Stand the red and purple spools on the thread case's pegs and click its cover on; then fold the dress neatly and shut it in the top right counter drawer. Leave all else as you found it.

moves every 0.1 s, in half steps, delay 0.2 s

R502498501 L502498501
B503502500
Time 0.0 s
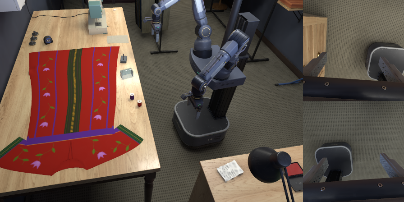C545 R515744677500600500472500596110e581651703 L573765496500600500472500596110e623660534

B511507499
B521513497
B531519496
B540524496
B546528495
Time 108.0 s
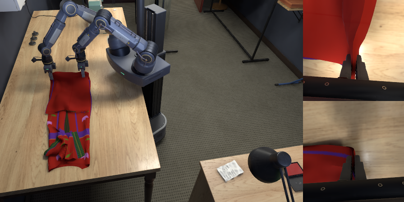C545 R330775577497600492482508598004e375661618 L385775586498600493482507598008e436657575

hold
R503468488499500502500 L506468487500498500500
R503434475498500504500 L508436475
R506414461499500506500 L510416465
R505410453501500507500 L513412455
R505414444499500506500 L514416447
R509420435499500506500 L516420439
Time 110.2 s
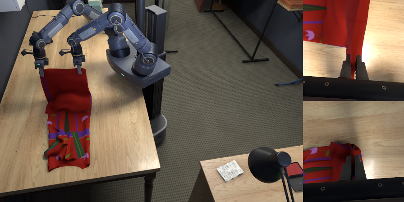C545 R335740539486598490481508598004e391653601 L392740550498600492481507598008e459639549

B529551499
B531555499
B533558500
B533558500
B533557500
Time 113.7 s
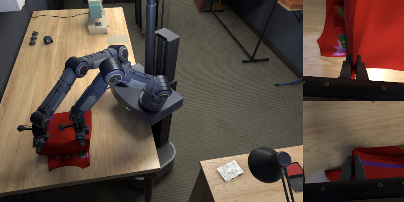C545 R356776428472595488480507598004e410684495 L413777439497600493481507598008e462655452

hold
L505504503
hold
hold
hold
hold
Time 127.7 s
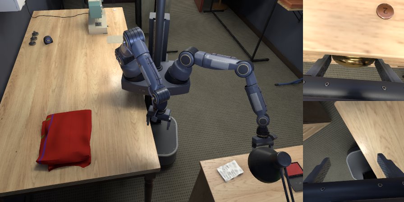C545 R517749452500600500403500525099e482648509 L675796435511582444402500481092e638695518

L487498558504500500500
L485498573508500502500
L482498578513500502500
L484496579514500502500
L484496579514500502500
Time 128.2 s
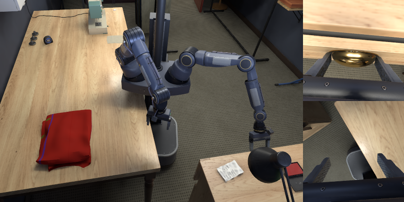C545 R517749453500600500403500525099e482647509 L673796446511583445402500481092e641691525

L484496583514500502500
L482496589516500503500
L482496593517500502500
L481494595516500503500
L482494598516500503500
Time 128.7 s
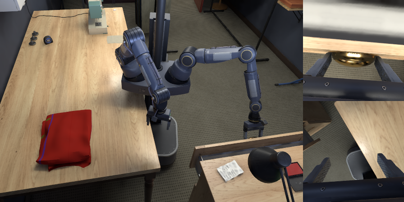C545 R517749452500600500403500525099e482647509 L668796468509589455402500481092e641681533

L481494600517500502500
L481494600517500502500
L480494601516500503500
L481494600516500503500
L482492598517500502500
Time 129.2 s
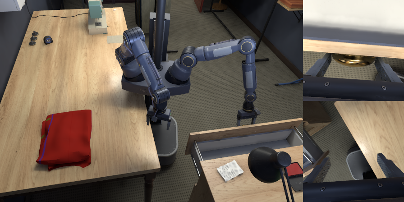C545 R517749452500600500403500525099e482647509 L664796493506594467402500481092e640672542

L483492596519500502500
L483492596516500503500
L483492590514500502500
L484494588513500502500
L485494582513500502500
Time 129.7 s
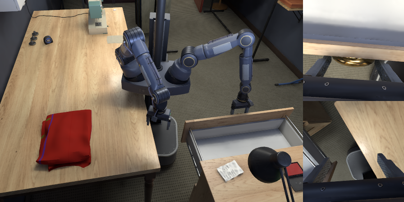C545 R517749452500600500403500525099e482648509 L659796518504598479402500481092e638666550

L486494575513500502500
L488496567
L488496561
L490496553
L492498545502500501500
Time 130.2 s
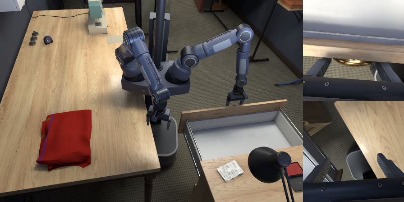C545 R517749452500600500403500525099e482648509 L656796536503599486402500481092e637663558

L493498532
L496498522
L496498513
hold
hold
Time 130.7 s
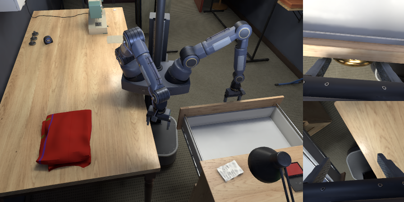C545 R517749452500600500403500525099e482648509 L654796545503599486402500481092e637662566

L497498505500500500500
hold
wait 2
L499498502
hold
hold
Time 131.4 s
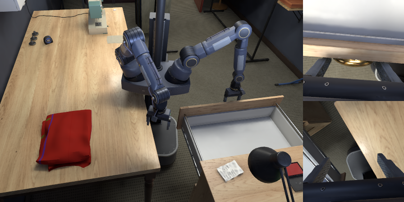C545 R517749453500600500403500525099e482648509 L654796545503599486402500481092e637662567

hold
hold
hold
hold
hold
L499498502500500500518
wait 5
L497492501
L497462507502500501500
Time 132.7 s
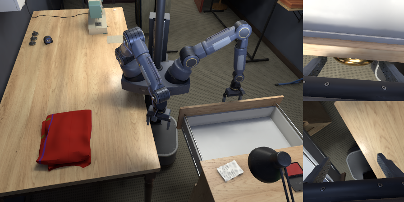C545 R517749453500600500403500525099e482648509 L654796546503599486402500481110e637662566

L498428514
L498406519503500499500
L496394518504500500500
L499390502504502502500
L507396481504502502500
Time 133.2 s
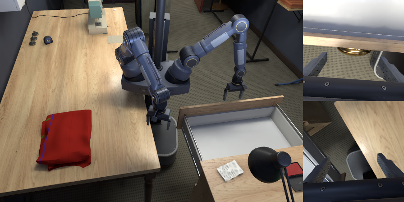C545 R517749453500600500403500525099e482648509 L654783548503599488402500481110e628651567

L516422448504504502500
L524446418502508501500
L527466402502508501500
L524476396502508501500
L514482393503508499500
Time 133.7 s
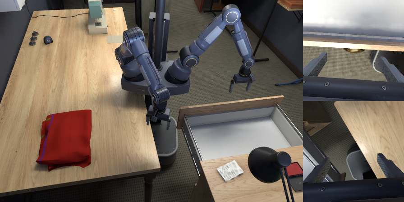C545 R517749452500600500403500525099e482648509 L657759538502600491401500485110e613638561

L501484396501508498500
L484486395500510500500
L469490398500510500500
L454494402501508498500
L440496409503508499500e507514463
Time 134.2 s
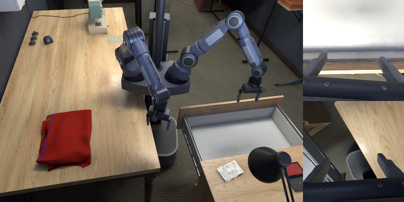C545 R517749452500600500403500525099e482648509 L659755509501600493400500493110e618642553

L430496415502510501500
L426496418500510500500
L421496424501510498500
L416496431502510501500
L410494434502510501500
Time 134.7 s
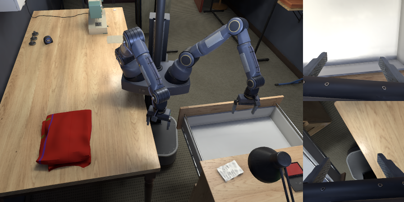C545 R517749453500600500403500525099e482648509 L643754483500600495400500502110e619645542

L408492438502512501500
L410490434503512499500
L418490431503512499500
L424490419502512501500
L435488413502512501500
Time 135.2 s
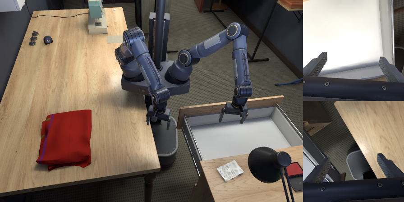C545 R517749453500600500403500525099e482648509 L620753465500600497401501512110e616647529

L444488409502510501500e486546427
L452488410502510501500
L461490424500508500500
L471492444501506498500
L483496472
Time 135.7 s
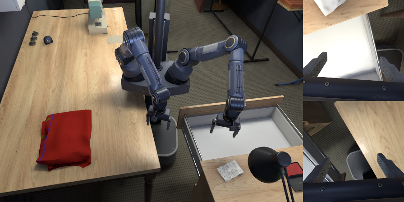C545 R517749452500600500403500525099e482648509 L603750440499600500402499522110e611658511

L495498493
hold
hold
hold
B501500495
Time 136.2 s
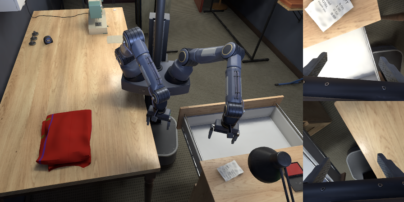C545 R517749453500600500403500525099e482648509 L600749432500600501403500525110e608662505

B502499487
B503499478
B505499470
B506498461
L497498501 B508498453
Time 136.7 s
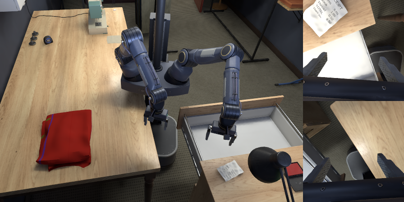C545 R512749452500600500404500529099e479648510 L594749429500600501404500528110e605662500

B508498448
B509497441
B510496434
B511496431
B512496424
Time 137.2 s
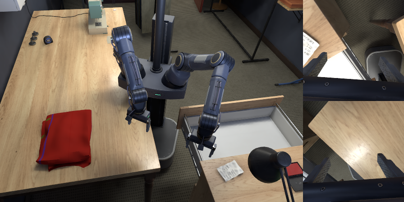C545 R487749451500600500411500546099e466648514 L563749413500600501411500546110e587662481

B512496423
B512496422
B513496419
B513496419
B512496420
